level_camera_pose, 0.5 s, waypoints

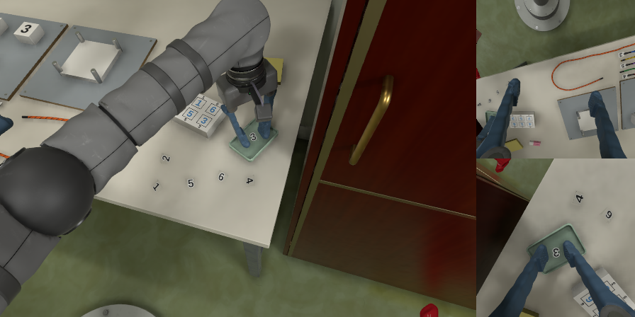R -5 560 364, 6 99 -11, -90 0 -44, 29. L -411 345 300, 0 100 0, -74 0 67, 124. Camera 582, -6 87 48, 100 7 0
R499640341506599489410500456029 L397586325500600500426500567124

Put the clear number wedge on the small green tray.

R499624341506599489410500456056
